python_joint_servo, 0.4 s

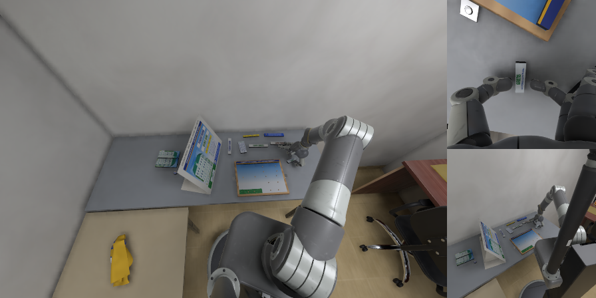R joints 13 72 6 73 -16 38 -61, 702 -85 22, 4 4 -100, 71 70 6, 32, tips 0 -29 158, 30 123 158, 0 26 160, -30 125 157. Torso joints 981. Base. Camera 8 180 988, 53 19 -83, 33 -94 0
arm.servo_j([0.223, 1.262, 0.110, 1.273, -0.272, 0.669, -1.057])
arm.gripper.move(0.032)
arm.move_thumb(0.000, -0.029, 0.158)
arm.move_index(0.030, 0.123, 0.158)
arm.move_middle(0.000, 0.026, 0.160)
arm.move_ring(-0.030, 0.125, 0.157)
torso.move(0.981)
base.move(0.000, 0.000, 0.000)

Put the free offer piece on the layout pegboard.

arm.servo_j([0.222, 1.300, 0.110, 1.248, -0.271, 0.651, -1.054])
arm.move_index(0.030, 0.125, 0.157)
